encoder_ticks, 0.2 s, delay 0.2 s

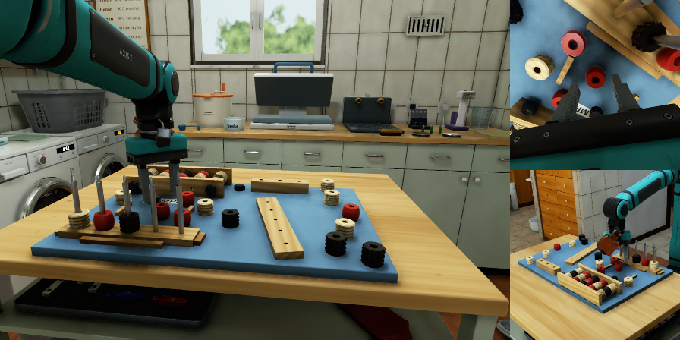R joints -2 -7 107 0 79 -40, 588 15 953, 0 0 -100, -67 74 0, 50. Camera -37 -218 1180, 96 6 -26, 6 -100 0
2030,1974,3269,2050,2947,1588,50

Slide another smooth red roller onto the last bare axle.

2030,1977,3291,2050,2922,1588,50
